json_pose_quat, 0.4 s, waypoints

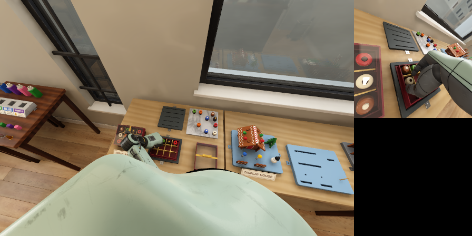R 248 409 50, 0 1 -100, 98 -18 0, 19, tips 20 29 148, 20 82 150, 8 52 83, -13 49 74. Base. Head 44 56. Camera 81 49 915, 40 39 -83, 69 -72 0
{"arm": {"position": [0.248, 0.409, 0.050], "rotation": [0.003, -0.770, -0.638, -0.001], "gripper": 0.019, "thumb": [0.020, 0.029, 0.148], "index": [0.020, 0.082, 0.150], "middle": [0.008, 0.052, 0.083], "ring": [-0.013, 0.049, 0.074]}, "base": [0.000, 0.000, 0.000], "head": [0.767, 0.979]}

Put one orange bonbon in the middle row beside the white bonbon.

{"arm": {"position": [0.251, 0.408, 0.070], "gripper": 0.016, "thumb": [0.020, 0.031, 0.148], "middle": [0.008, 0.051, 0.087], "ring": [-0.013, 0.048, 0.079]}, "head": [0.764, 0.979]}
